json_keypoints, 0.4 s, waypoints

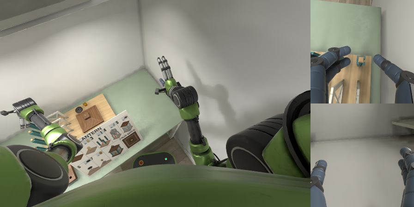R 529 -100 445, 96 25 -8, 7 2 100, 126, tips 0 -75 146, 12 74 147, -12 74 147. L 451 760 206, -29 57 -77, 89 45 0, 40, tips 0 29 146, 12 -28 147, -12 -28 147. Base. Head -8 64. Camera 94 -7 977, 43 -6 -90, -14 -99 0
{"right": {"points": [413.3, -130.4, 454.3, 523.7, -101.4, 372.5, 534.3, -98.5, 518.2], "thumb": [0.0, -74.9, 145.6], "index": [11.5, 73.7, 146.7], "middle": [-11.5, 73.7, 146.7]}, "left": {"points": [485.9, 690.9, 298.5, 477.9, 773.2, 206.4, 424.1, 745.9, 206.5], "thumb": [0.0, 28.9, 145.7], "index": [11.5, -28.5, 146.9], "middle": [-11.5, -28.5, 146.9]}, "base": [0.0, 0.0, 0.000], "head": [-0.138, 1.118]}

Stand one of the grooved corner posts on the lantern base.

{"right": {"points": [413.1, -131.0, 454.8, 523.2, -102.0, 372.5, 534.3, -99.0, 518.2], "thumb": [0.0, -74.8, 145.6], "index": [11.5, 73.6, 146.7], "middle": [-11.5, 73.6, 146.7]}, "left": {"points": [486.2, 691.0, 298.2, 469.6, 768.9, 206.1, 433.0, 750.3, 206.2], "thumb": [0.0, 19.7, 143.5], "index": [11.5, -21.1, 145.1], "middle": [-11.5, -21.1, 145.1]}, "base": [0.4, -0.4, 0.000], "head": [-0.139, 1.115]}
